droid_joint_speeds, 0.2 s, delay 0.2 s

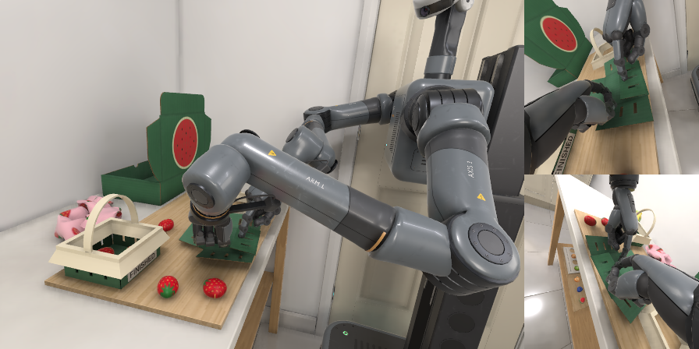R joints 80 6 -87 96 41 -62 70, 401 286 848, -1 0 -100, 66 75 -1, 0, tips 35 77 94, 30 111 120, 6 40 65, -13 37 59. L joints -7 51 21 108 85 -87 -50, 451 435 838, 1 -2 -100, -58 81 -2, 0, tips 35 -77 94, 30 -111 120, 6 -41 65, -13 -38 59. Torso joints 590. Base. Camera 228 859 1141, 30 -92 -27, -94 -33 7

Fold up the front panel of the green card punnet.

[0.13, 0.20, 0.25, 0.20, 0.27, -0.09, -0.24, 1.00, 0.000, 0.000, 0.000, 0.000, 0.000, 0.000, 0.000, 0.000, 0.000, 0.000, 0.000, 0.000, 0.00, 0.00, 0.00, 0.00, 0.00, 0.00, 0.00, 1.00, 0.000, 0.000, 0.000, 0.000, 0.000, 0.000, 0.000, 0.000, 0.000, 0.000, 0.000, 0.000, 0.000, 0.000, 0.000, 0.00]
